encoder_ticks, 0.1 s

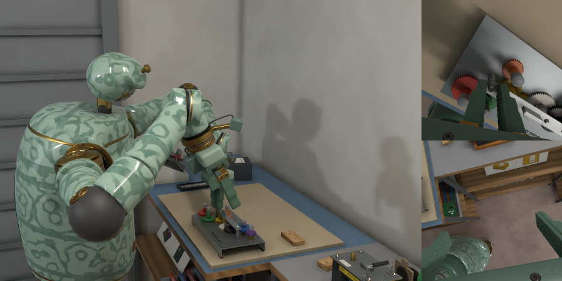R joints 110 75 -61 131 143 -120 80, 399 -293 316, 39 14 -91, 34 -94 0, 110. L joints 123 49 -124 128 115 -81 138, 397 213 94, 0 0 -100, 65 -76 0, 15. Torso joints 279. Base. Camera 363 -1293 680, 1 97 -24, 100 -1 0
3295,2905,1349,3543,3679,681,2955,110,3445,2606,635,3501,3353,1131,3613,15,279,0,0,2048

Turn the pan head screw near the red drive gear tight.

3295,2905,1349,3543,3679,681,2955,110,3444,2605,636,3502,3352,1131,3614,15,279,0,0,2048
